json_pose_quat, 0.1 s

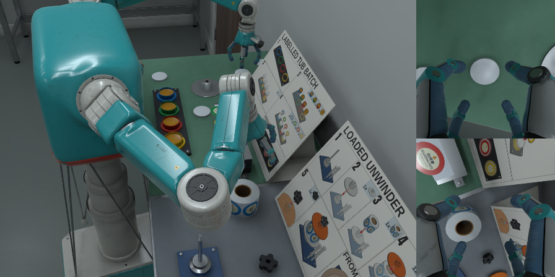R 384 -345 154, 31 -5 -95, 29 -95 14, 93, tips 0 -53 123, 53 0 123, 0 53 123, -53 0 123. L 595 232 66, -2 -1 -100, -53 -85 1, 76, tips 0 45 123, 45 0 123, 0 -45 123, -45 0 123. Base. Camera -4 -1045 883, 26 71 -66, 95 -33 2
{"right": {"position": [0.384, -0.345, 0.154], "rotation": [0.051, 0.975, 0.156, 0.149], "gripper": 0.093, "thumb": [0.000, -0.053, 0.123], "index": [0.053, 0.000, 0.123], "middle": [0.000, 0.053, 0.123], "ring": [-0.053, 0.000, 0.123]}, "left": {"position": [0.595, 0.232, 0.066], "rotation": [0.006, 0.961, -0.276, -0.007], "gripper": 0.076, "thumb": [0.000, 0.045, 0.123], "index": [0.045, 0.000, 0.123], "middle": [0.000, -0.045, 0.123], "ring": [-0.045, 0.000, 0.123]}, "base": [0.000, 0.000, 0.000]}

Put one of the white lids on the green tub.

{"right": {"position": [0.384, -0.345, 0.155], "index": [0.054, 0.000, 0.123], "ring": [-0.054, 0.000, 0.123]}, "left": {"rotation": [0.004, 0.961, -0.276, -0.007], "thumb": [0.000, 0.044, 0.123]}}
